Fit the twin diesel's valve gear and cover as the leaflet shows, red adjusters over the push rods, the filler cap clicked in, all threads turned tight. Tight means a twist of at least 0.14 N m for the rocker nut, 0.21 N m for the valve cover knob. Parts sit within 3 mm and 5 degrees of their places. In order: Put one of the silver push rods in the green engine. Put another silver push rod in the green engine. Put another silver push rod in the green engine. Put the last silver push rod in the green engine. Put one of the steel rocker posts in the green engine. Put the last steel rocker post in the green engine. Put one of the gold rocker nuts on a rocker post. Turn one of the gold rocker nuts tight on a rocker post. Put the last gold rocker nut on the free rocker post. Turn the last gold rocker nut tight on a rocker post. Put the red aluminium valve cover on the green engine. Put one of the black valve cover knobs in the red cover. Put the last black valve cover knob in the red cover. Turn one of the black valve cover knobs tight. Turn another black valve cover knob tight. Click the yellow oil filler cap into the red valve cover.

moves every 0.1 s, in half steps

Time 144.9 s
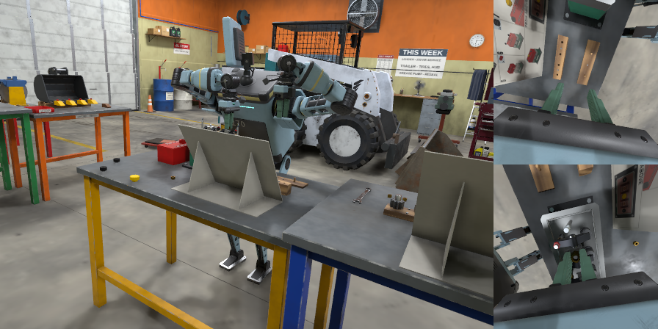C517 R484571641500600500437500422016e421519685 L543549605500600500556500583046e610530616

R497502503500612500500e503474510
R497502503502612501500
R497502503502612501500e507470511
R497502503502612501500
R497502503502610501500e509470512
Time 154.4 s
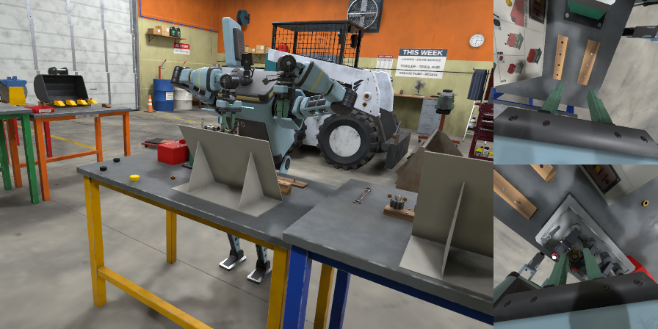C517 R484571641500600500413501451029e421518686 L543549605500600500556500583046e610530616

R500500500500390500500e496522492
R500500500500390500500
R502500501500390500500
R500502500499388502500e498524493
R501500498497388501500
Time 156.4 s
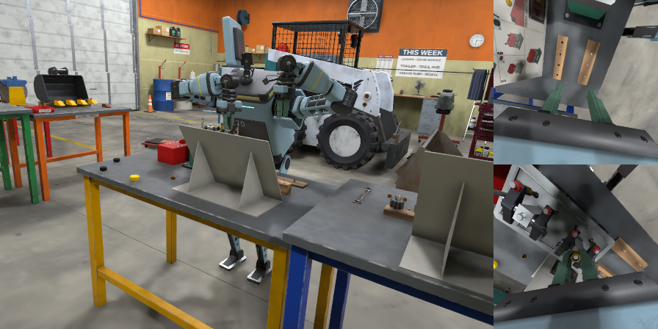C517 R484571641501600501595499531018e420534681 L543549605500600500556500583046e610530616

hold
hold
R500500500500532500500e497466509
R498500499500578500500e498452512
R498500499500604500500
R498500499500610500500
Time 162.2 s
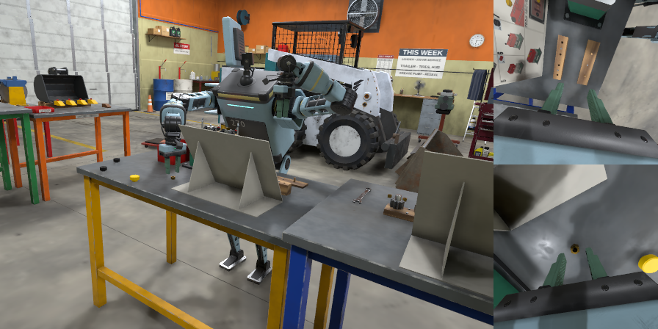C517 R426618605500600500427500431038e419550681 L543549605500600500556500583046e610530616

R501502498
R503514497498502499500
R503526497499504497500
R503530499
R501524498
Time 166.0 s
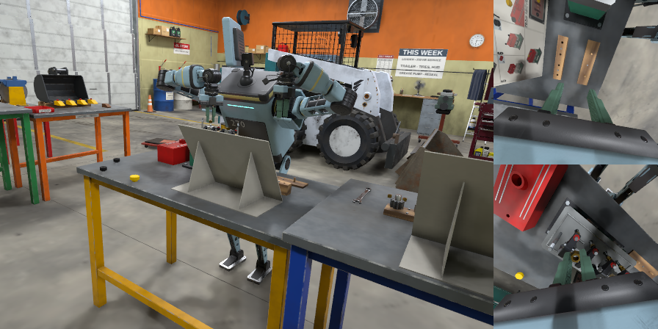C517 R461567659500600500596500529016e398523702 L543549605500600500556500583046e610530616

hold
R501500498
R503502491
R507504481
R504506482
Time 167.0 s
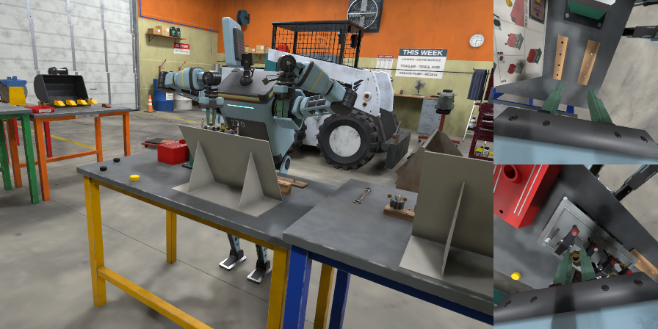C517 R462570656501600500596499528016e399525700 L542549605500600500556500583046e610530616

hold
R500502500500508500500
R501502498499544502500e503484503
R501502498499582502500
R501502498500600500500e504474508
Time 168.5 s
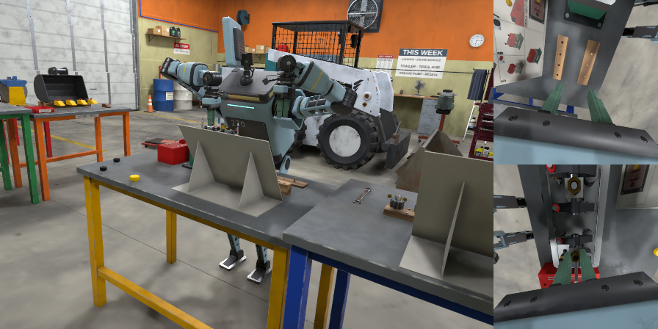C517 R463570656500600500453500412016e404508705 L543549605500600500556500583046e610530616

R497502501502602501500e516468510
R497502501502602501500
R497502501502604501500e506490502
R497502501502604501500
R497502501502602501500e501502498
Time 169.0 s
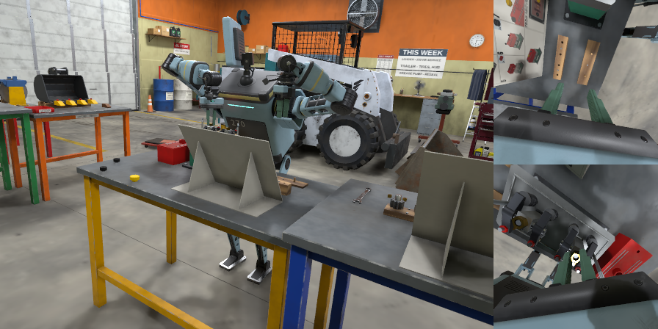C517 R462570656500600500401501488016e406503707 L543549605500600500556500583046e610530616

R497502501502604501500
R497502501502604501500e498504499
R499502502502602501500
R499502502500604500500e500500500
R499502502502604501500
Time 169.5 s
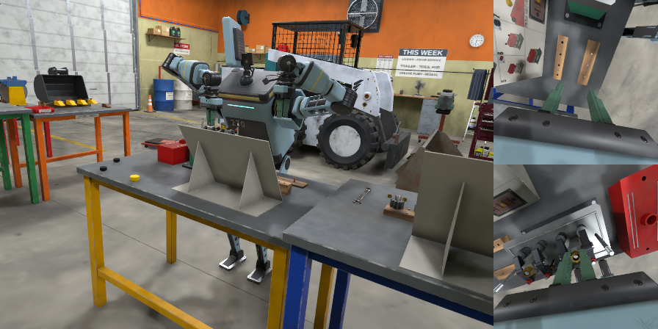C517 R462570656501600500434500575016e407502707 L543549605500600500556500583046e610530616

R499502502502602501500e500500500
R499502502500604500500
R499502502500598500500
R499502502502560501500
R500502500502520501500
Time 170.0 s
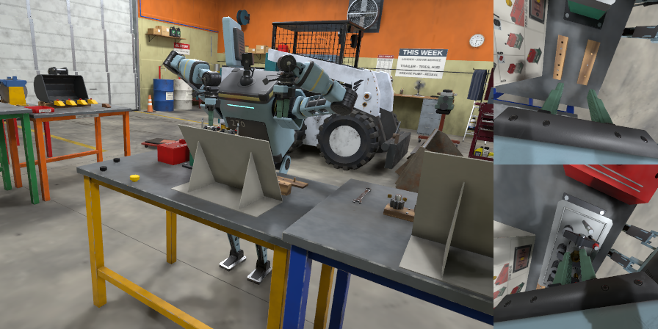C517 R462570656501600500502500600016e408499709 L543549605500600500556500583046e610530616

hold
hold
R500502500500500500513
hold
hold
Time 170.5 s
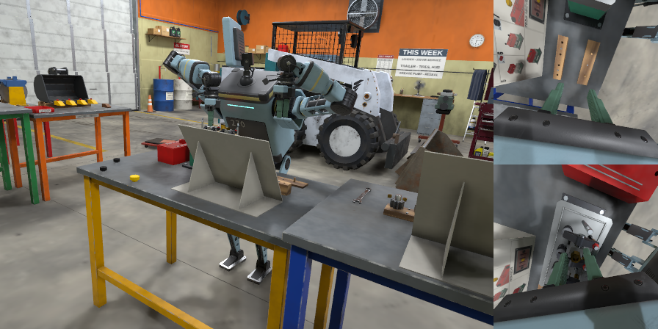C517 R462570656501600500503500600029e408499709 L543549605500600500556500583046e610530616

hold
R500500500500490500500
R500500500500452500500e479536486
R500498500500412500500
R498500499500394500500
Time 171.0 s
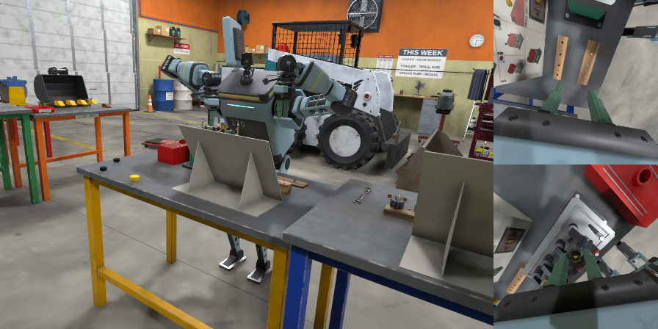C517 R462570656501600501460500592029e405505706 L542549605500600500556500583046e610530616

R500500500500390500500
R502500501500390500500e489532488
R500500500500388500500
R500500500500388500500
R501500498498388499500e493528491
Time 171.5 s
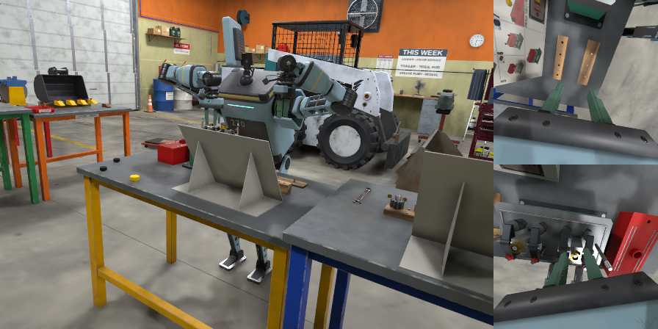C517 R462570656501600501401500512029e401515703 L543549605500600500556500583046e610530616

R500500500498390499500
R500500500500390500500e496518494
R500500500500392500500e499510496
R502500501500392500500
R502500501500392500500
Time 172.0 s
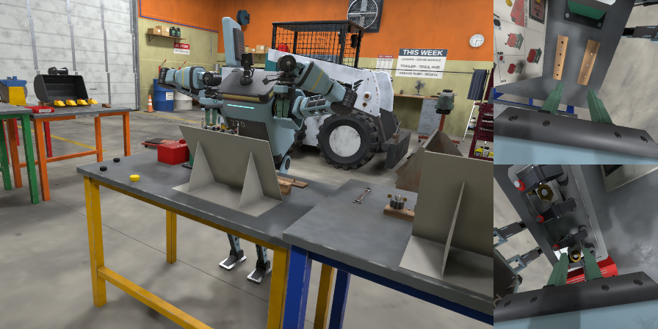C517 R462570656500600501438501421029e400520701 L543549605500600500556500583046e610530616

R500500500500390500500e496522492
R500500500500390500500
R500500500498388499500
R500502500498388499500e498524493
R500500500500390500500
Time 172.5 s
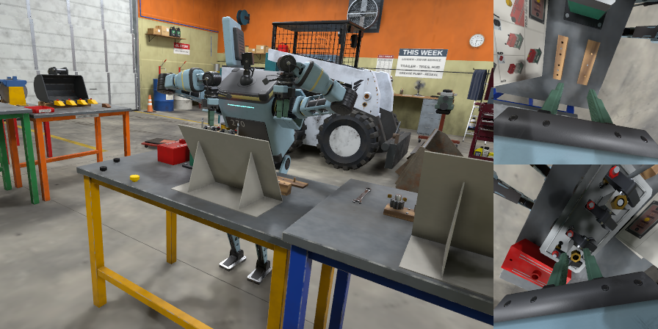C517 R462570656501600500536500407029e399527699 L542549605500600500556500583046e610530616

R500500500500390500500
R501500498500388500500e501524492
R500500500500388500500
R500500500498390499500e503518492
R500500500498390499500
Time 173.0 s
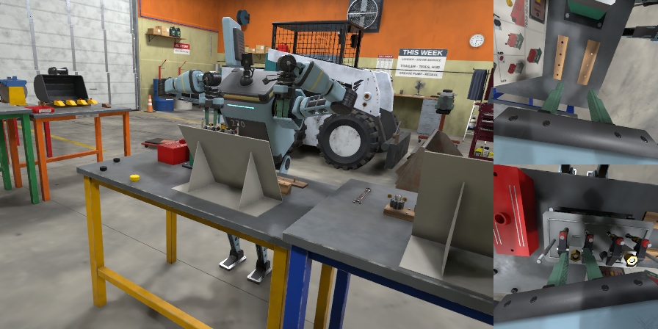C517 R462570656501600500599499484029e400533697 L543549605500600500556500583046e610530616

R500500500500394500500
R500502500500430500500
hold
R500500500500496500500
hold
R500500500500500500471
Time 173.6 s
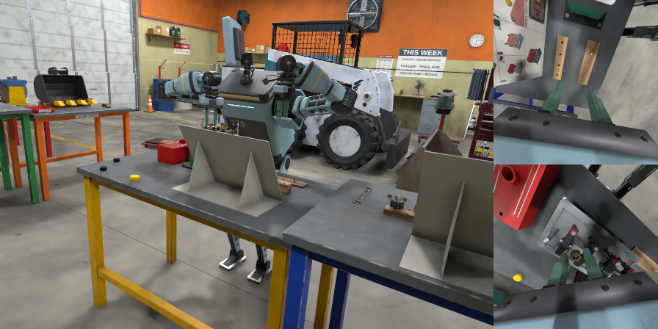C517 R462570656501600501597499525029e400536696 L543549605500600500556500583046e610530616

hold
hold
hold
R500500500500506500500e499486504
R500500500500542500500e497460514
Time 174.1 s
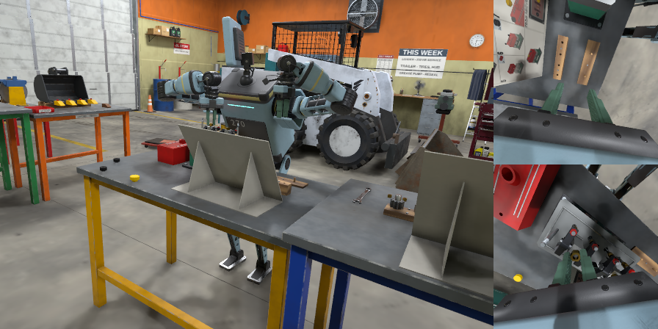C517 R462570656501600500597499524017e400535697 L543549605500600500556500583046e610530616

R500502500500584500500e497454516
R500502500500606500500
R500502500502610501500
R500502500502610501500e502476507
R500502500500612500500
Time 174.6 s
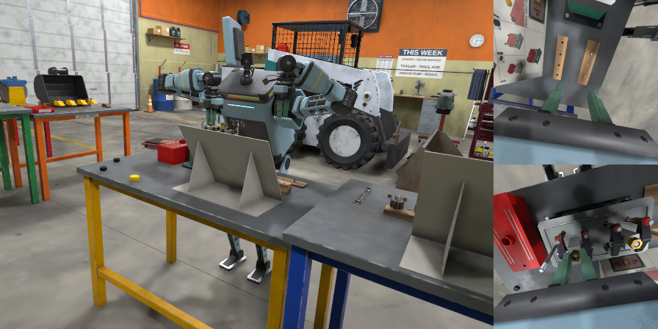C517 R462570656501600501578500437016e400526699 L543549605500600500556500583046e610530616

R500500500500612500500
R500500500500612500500e504474508
R500500500502610501500
R500500500502610501500
R500500500500608500500
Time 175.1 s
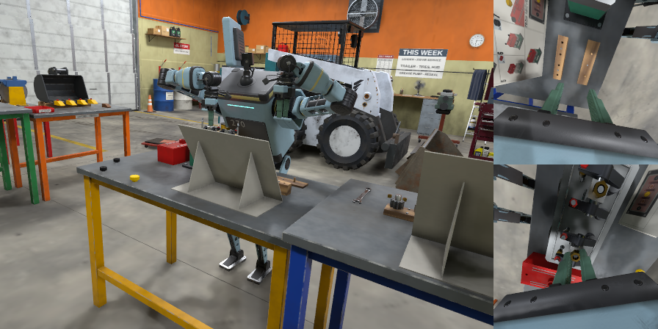C517 R462570656500600500485501401016e400520701 L543549605500600500556500583046e610530616

R500502500500606500500
R500502500502608501500
R500502500502612501500e507470509
R500502500502612501500
R500502500502610501500e509468510
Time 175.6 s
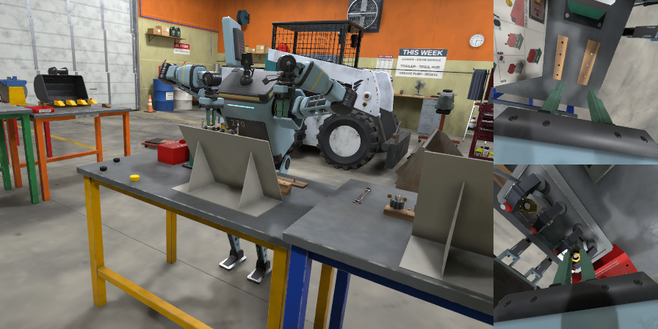C517 R462570656500600500408501461016e402514703 L543549605500600500556500583046e610530616

R500502500502610501500
R500502500502612501500
R498502499502612501500e515466512
R498502499502610501500
R498502499501610503500
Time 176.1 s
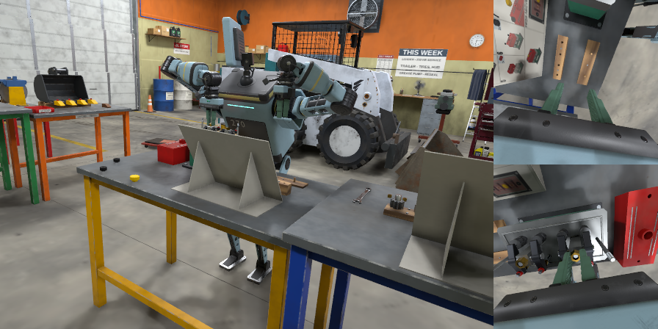C517 R462570656501600501420500560016e405505706 L543549605500600500556500583046e610530616

R498502499501612503500e519464511
R498502499499612502500
R497502501501608503500e523462512
R497502501502572501500
R497502501499530502500
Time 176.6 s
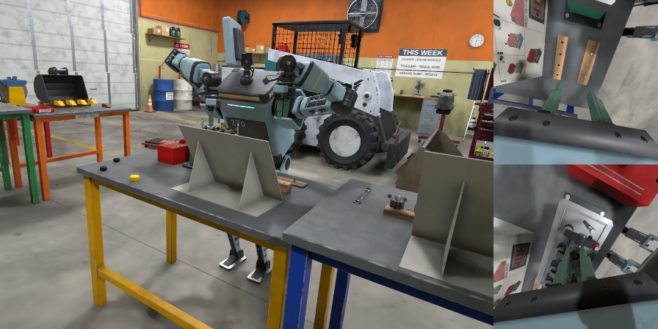C517 R463570656501600500500500600016e410497709 L543549605500600500556500583046e610530616

hold
hold
R497502501502498501513
hold
hold
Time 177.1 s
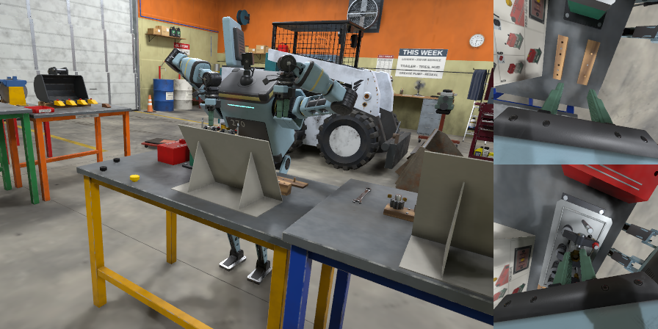C517 R463570656501600501503499600016e410496709 L543549605500600500556500583046e610530616

hold
hold
hold
R500498500500496500500
R503498499500462500500e486522493
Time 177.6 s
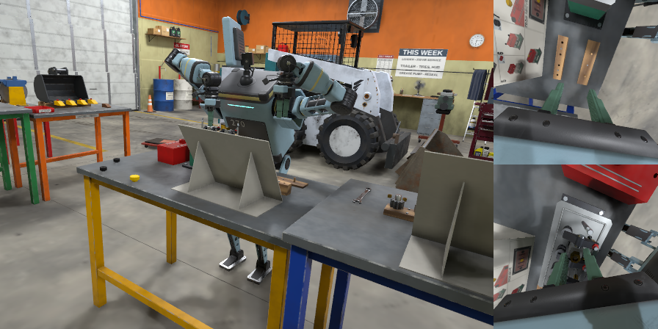C517 R462571656501600501502499600029e410497709 L543549605500600500556500583046e610530616

R501500498500418500500
R498502499500396500500
R500500500498390499500e481534489
R502500501498388499500
R502500501500390500500e487530489
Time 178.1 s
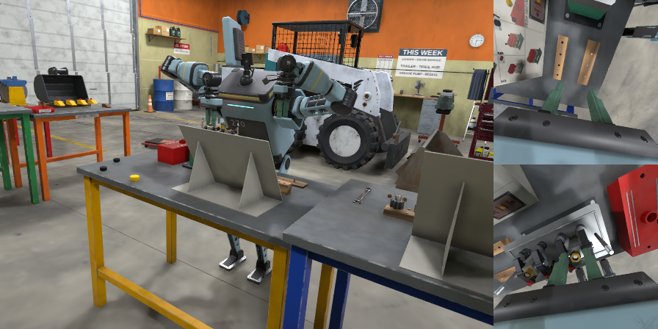C517 R462570656500600500422500563029e404507706 L543549605500600500556500583046e610530616

R500500500500390500500
R500500500500390500500e489530490
R500500500500388500500
R500500500500388500500e496528488
R500502500500390500500
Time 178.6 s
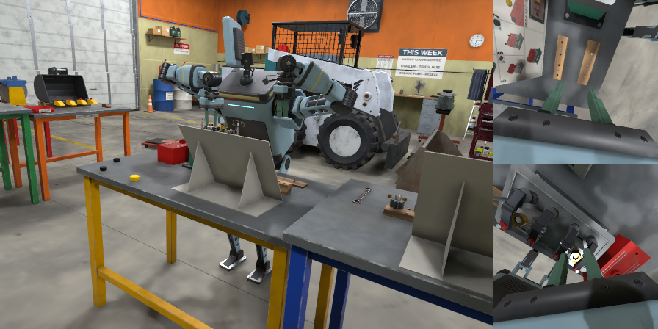C517 R462570656500600500406500465029e401515703 L543549605500600500556500583046e610530616

R500500500500390500500
R500500500500388500500e494526492
R501500498500388500500
R501500498500390500500
R500500500500388500500e496524492
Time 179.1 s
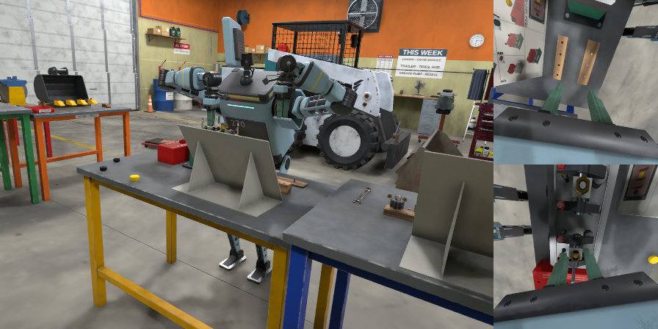C517 R462570656500600501483501402029e400523700 L543549605500600500556500583046e610530616

R500500500500388500500
R500500500500388500500e498522493
R500502500500388500500
R500500500498390499500e498522495
R502500501498390499500
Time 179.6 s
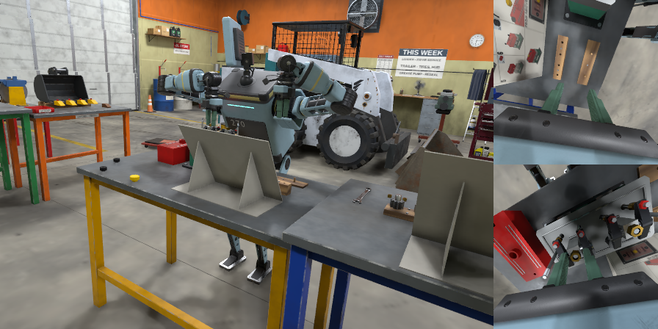C517 R462571656500600500576500435029e399529698 L543549605500600500556500583046e610530616

R500500500500388500500
R500500500500388500500e502518494
R500500500500394500500
R500500500500426500500
R500500500500470500500
